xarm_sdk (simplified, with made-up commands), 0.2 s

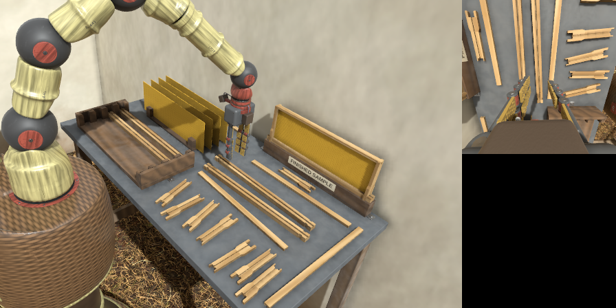R 573 -247 157, 0 0 -100, -100 7 0, 41. Base. Camera -273 -904 895, 64 51 -58, 66 -74 8
arm.set_servo_cartesian([572.8, -247.3, 156.8, 179.7, 0.1, -93.8])
arm.set_gripper_position(267)
base.move(0.0, 0.0, 0.0)

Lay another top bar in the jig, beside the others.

arm.set_servo_cartesian([571.6, -268.1, 139.4, 179.8, 0.1, -93.8])
